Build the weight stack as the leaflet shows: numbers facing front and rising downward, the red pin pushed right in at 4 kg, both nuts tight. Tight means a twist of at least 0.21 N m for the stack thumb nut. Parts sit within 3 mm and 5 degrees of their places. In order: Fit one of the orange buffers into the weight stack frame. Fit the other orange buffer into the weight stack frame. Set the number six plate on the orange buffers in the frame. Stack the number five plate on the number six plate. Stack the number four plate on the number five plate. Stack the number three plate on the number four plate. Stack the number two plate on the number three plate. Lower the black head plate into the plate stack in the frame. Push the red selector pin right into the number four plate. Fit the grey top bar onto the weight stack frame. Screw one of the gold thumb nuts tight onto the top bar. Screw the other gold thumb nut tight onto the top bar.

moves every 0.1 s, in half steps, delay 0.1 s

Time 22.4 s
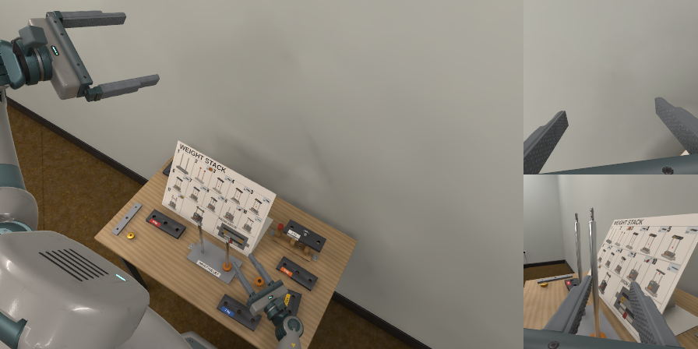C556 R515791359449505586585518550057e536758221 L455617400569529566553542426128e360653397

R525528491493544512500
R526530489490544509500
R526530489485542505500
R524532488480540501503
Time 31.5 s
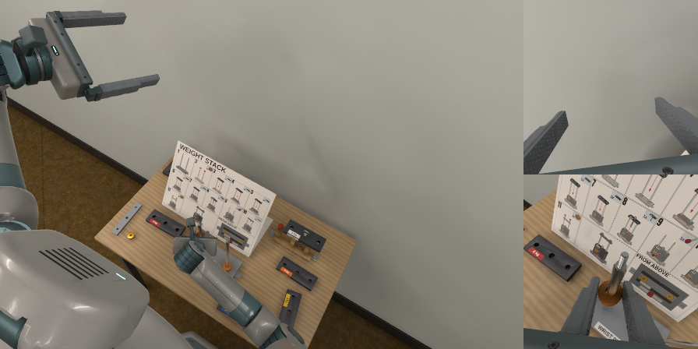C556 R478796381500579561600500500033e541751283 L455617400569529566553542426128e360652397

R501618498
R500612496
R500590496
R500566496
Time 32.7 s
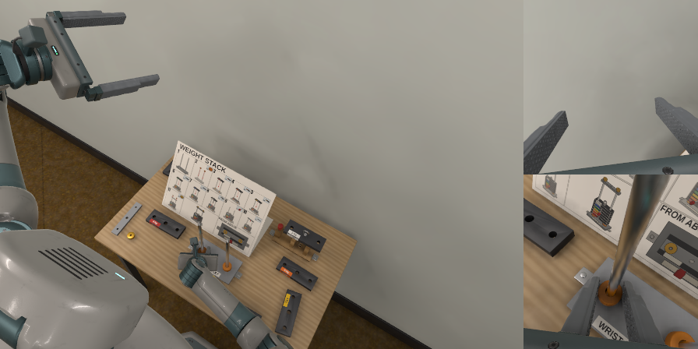C556 R478824381500579561600500500037e536754279 L455618401570530565552542425128e359654396

R501484477 L482568549485518505500e389564422
R500472457 L479580556483520504495e356534387
R508462428500496500500 L479590556480524507500e344484363
R518456404500490500500e557504428 L481600553480528507488e366446363
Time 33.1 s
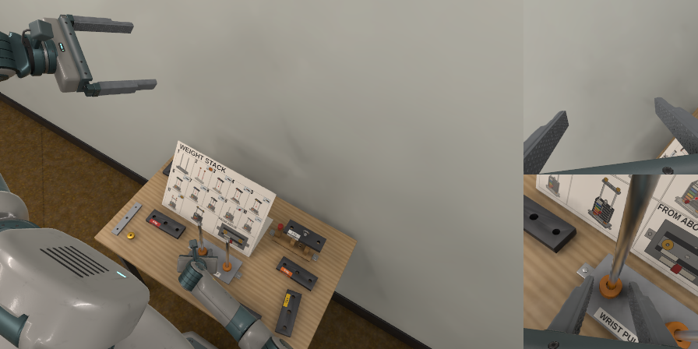C556 R478820374500579561600500500050e540754275 L452633412576539552540534415123e337661379

R537456390500484500500e583496419 L485608548479528509500e405436390
R555458393502480501500 L488614545481530510488e446450430
R575462412500476500500 L491620537481530510500
R592462438500472500500 L492628529480532511486
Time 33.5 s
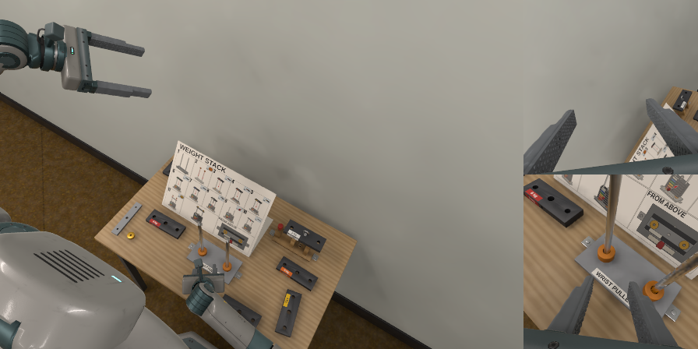C556 R487812355492579561599500512050e557752260 L449653420581549531521525405103e324652364

R607460466500472500500 L494632515482532512500
R614458486500472500500 L496632500484532513491
R618458503500472500500 L496630490487530512500
R618458512500472500500 L496630483489526511494
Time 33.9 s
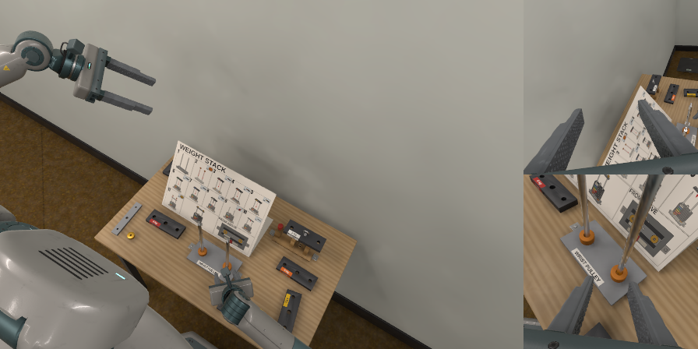C556 R506806352482579559596500529050e582738257 L448678422582557509500515401080e326658367

R607464513500476500500 L494630482492524510500
R588470512500482500500 L493630484493520508500
R555480508500488500500 L489628485493518506500
R526488504 L487630484496516505500
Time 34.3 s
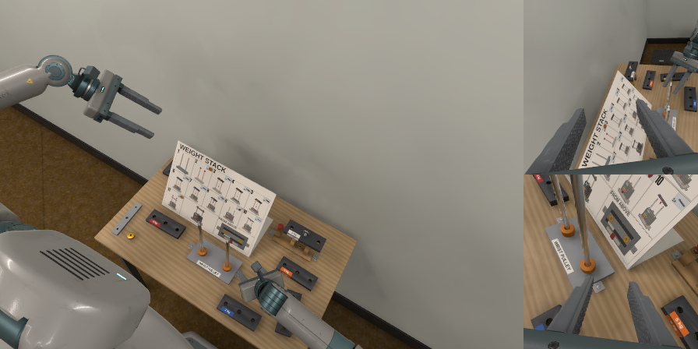C556 R523800354475579556591500541050e597723258 L447702420579561495486509401074e328665369

L485628483496514505500
R501498498 L485628483497512503497
L487626484498512504497
L487628484498512504500e517556505
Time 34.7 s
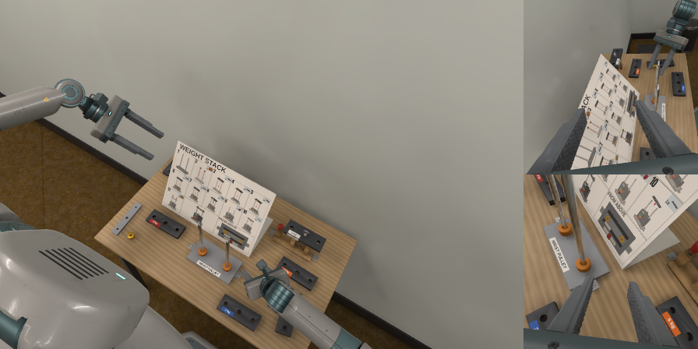C556 R524800355474579556591500542050e598722258 L444728417577562486477507403071e330674369

L487628484498510504500
L485628483498510504500
L485628483498510504500
L485626485498510504500
